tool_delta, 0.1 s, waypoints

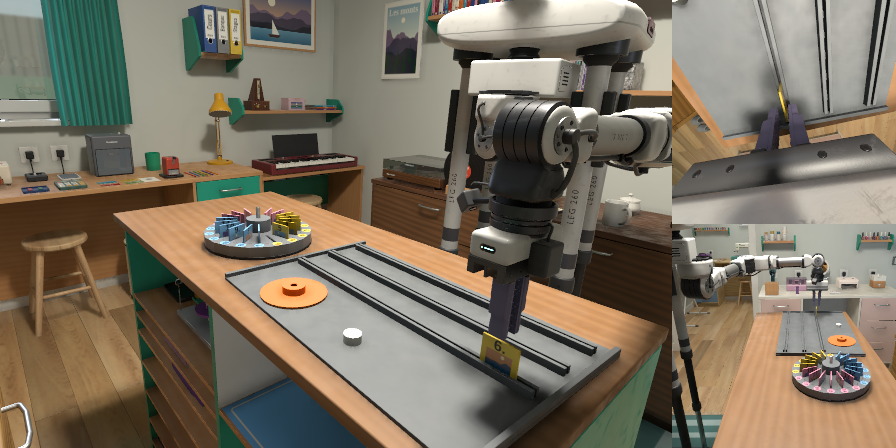R 207 257 455, 0 100 -1, 80 1 60, 14. Base. Camera 336, 1 29 96, 100 -2 0

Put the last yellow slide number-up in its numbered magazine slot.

R501498520500500499500 B501500500
